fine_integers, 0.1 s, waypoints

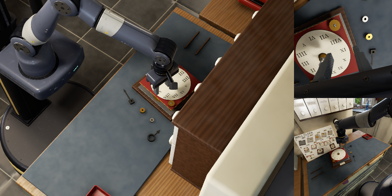R 567 143 128, 0 1 -100, -25 -97 -1, 43. Base. Camera 991 -561 1478, -28 41 -87, 81 59 1
56721,14343,12764,-31057,3864,-26,4349,0,0,0

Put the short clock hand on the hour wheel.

60310,5698,12146,-30620,-6854,-93,4349,-1,-2,2
